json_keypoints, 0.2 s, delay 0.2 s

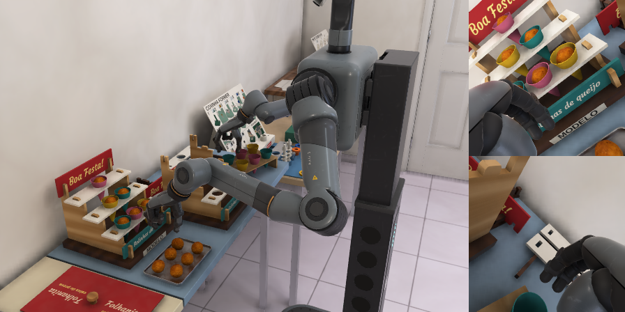R 489 -174 114, 0 0 -100, 98 21 0, 55, tips 17 11 124, 27 83 125, 6 83 125, -13 40 67. L 410 378 112, -1 0 -100, -100 -3 1, 46, tips 16 -15 124, 26 -78 125, 6 -78 124, -13 -40 67. Base. Camera -256 1287 837, 40 -81 -42, -90 -44 -1
{"right": {"points": [489.5, -174.8, 234.2, 452.5, -182.0, 114.3, 526.1, -166.4, 114.2], "thumb": [17.1, 11.1, 123.6], "index": [26.8, 83.0, 124.9], "middle": [5.6, 82.6, 124.6], "ring": [-13.1, 40.2, 66.7]}, "left": {"points": [410.4, 378.3, 232.1, 376.8, 377.3, 112.2, 442.7, 379.0, 111.9], "thumb": [16.5, -15.4, 123.6], "index": [26.4, -77.8, 124.7], "middle": [5.6, -77.7, 124.3], "ring": [-13.1, -40.2, 66.5]}, "base": [0.0, 0.0, 0.000]}

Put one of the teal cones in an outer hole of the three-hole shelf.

{"right": {"points": [490.7, -173.1, 208.6, 455.5, -180.3, 88.7, 524.8, -165.0, 88.4], "thumb": [17.1, 14.1, 123.6], "index": [26.9, 82.0, 124.9], "middle": [5.6, 80.6, 124.7], "ring": [-13.1, 40.2, 65.7]}, "left": {"points": [410.6, 378.4, 231.9, 376.8, 377.4, 112.1, 443.0, 379.1, 111.8], "thumb": [16.4, -15.3, 124.0], "index": [26.1, -78.1, 125.2], "middle": [5.6, -78.0, 124.4], "ring": [-13.2, -39.7, 66.6]}}
